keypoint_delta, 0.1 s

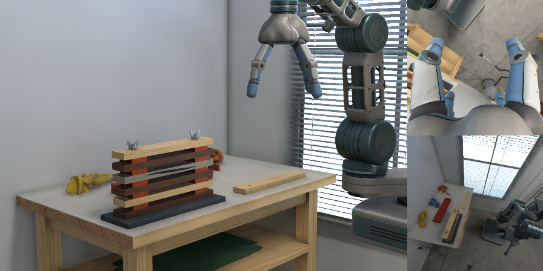R 172 91 1244, 0 100 0, -76 0 -65, 160, tips 0 -93 158, 93 0 158, 0 93 158, -93 0 158. Base. Camera 1337, 0 16 99, 100 0 0

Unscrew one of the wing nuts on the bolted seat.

R499500501500500500500500500 B521500508
